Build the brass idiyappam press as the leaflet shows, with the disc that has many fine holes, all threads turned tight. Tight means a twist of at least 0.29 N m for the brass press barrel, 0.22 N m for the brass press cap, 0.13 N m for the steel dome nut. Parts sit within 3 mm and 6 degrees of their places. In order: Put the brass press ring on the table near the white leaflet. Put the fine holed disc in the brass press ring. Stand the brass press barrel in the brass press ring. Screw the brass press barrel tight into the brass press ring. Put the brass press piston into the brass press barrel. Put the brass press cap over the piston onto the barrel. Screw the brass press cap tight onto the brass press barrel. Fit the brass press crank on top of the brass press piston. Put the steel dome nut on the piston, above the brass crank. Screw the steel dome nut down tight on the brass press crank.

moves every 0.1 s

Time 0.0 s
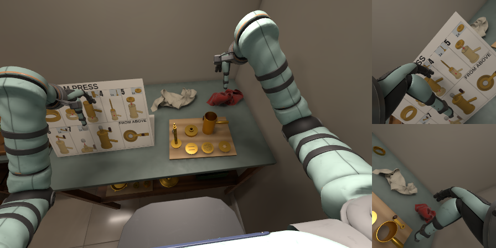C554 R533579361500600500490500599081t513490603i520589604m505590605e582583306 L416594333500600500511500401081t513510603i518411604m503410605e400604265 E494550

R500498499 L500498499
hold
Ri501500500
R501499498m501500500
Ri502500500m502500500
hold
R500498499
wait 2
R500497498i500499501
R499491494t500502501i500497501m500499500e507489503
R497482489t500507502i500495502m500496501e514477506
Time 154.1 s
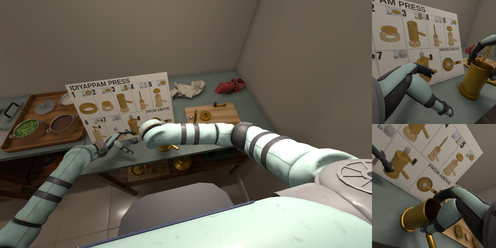C556 R474640331500600499505501600056t510504604i520573605m506573605e547600307 L439647325576564508511500401081t513509603i520412604m505412605e393610227 E487554

Rt502495500i500505500m500506500
Rt502497500m500504500
Rt502499500
R501499500500498500500 L502499499
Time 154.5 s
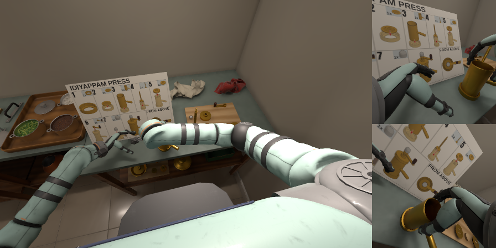C556 R474640331500600499505501600064t512501604i520577605m506577605e547600307 L439647326576564508511500401081t513509603i520412604m505412605e393610228 E487554

R501498500500489500500t501500500 L505500500
R501497499500477500500 L510503501
R501496499500463500500e528472524 L519508502
R502495499500452500500e534465526 L527511503
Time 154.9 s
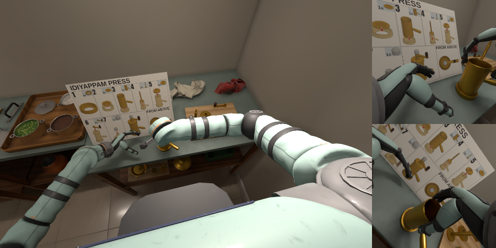C556 R474639331501600500463501593064t512501604i520577605m506577605e555594314 L445650326576564508511500401081t513509603i520412604m505412605e396612229 E487554

R502496499499448500500e533465521 L531513504
R502498499499447501500e527465517 L532515504
R501498499499447501500 L531514503
R501498499499448500500 L530513502
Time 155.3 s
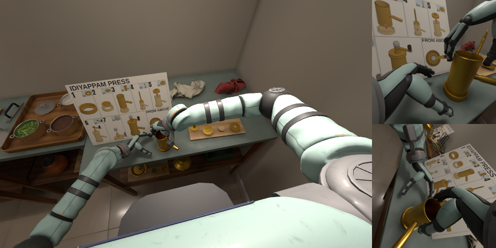C556 R473639330502600500407502537064t512501604i520577605m506577605e565578322 L459657328576564508511500401081t513509603i520412604m505412605e405617232 E487554

R500497500499456501500 L528512502
R500497501499467501500 L526511502
R500497500500482501500 L522507502
R500497499500494501500 L519504501
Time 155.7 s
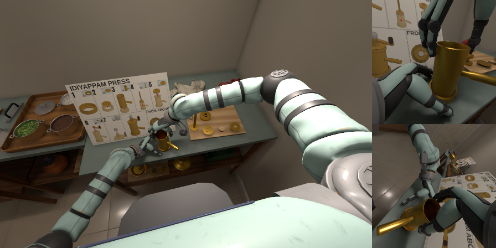C556 R474639330501600501400501497064t512501604i520577605m506577605e564567326 L470661329576564508511500401081t513509603i520412604m505412605e414621234 E487554

R500498499 L514502500
L508499500
L503498500
hold
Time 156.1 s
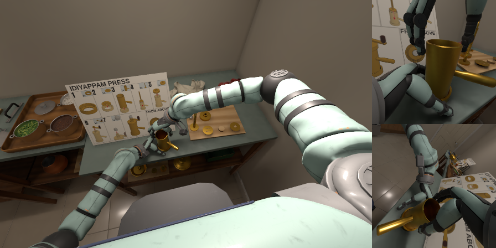C556 R473639331501600501400501497064t512501604i520577605m506577605e563567326 L472662330576564508511500401081t513509603i520412604m505412605e417622235 E487554

L500499499
hold
L500499499500501500500
hold
hold
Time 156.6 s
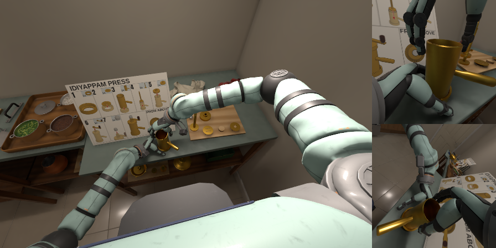C556 R473639330501600501400501497064t512501604i520577605m506577605e563567326 L472662330576564508510500400081t513509603i520412604m505412605e417621235 E487554

R500499498 L500498499
hold
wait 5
Lt500491501i500508501m500504500
Lm500505500
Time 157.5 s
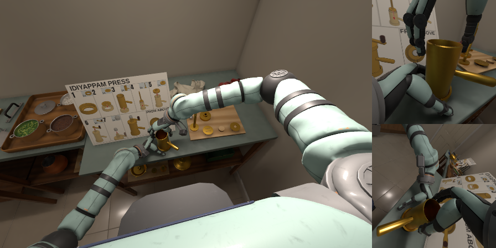C556 R473639330501600501400501497064t512501604i520577605m506577605e563567326 L472662330576564508510500400081t513508604i520414605m505412605e417621235 E487554

Lt500492501i500507501m500505500
Lt499494500i500505500m500505500
Lt499494500i500505500m500505500
Lt500494500i500499500m500505500
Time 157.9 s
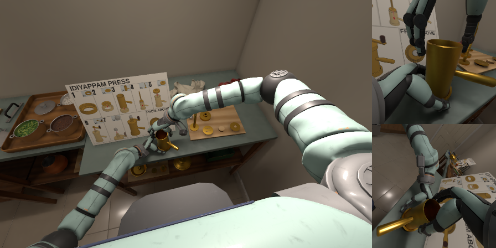C556 R473639330501600501400501497064t512501604i520577605m506577605e563567326 L472662330576564508510500401064t513497604i520421605m505420605e417621235 E487554

Lt500497500m500505500
Lt500491500i500506500m500504500
Lt501480499i500512501m500509500
Lt502470496i499516500m500515499
hold
